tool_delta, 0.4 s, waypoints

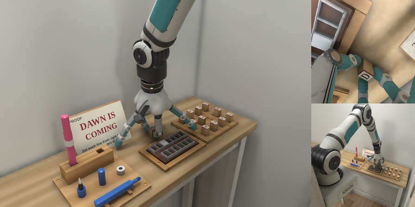R -1 404 617, 3 99 13, -29 -12 95, 30, tips 0 -19 145, 111 -36 130, 12 17 148, -17 23 147, -112 -36 129. Base. Camera 420, 0 45 89, 100 -1 0

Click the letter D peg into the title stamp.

R500500500500500500512t500488501i501500500m504505499r500500500l501500500 B500500500
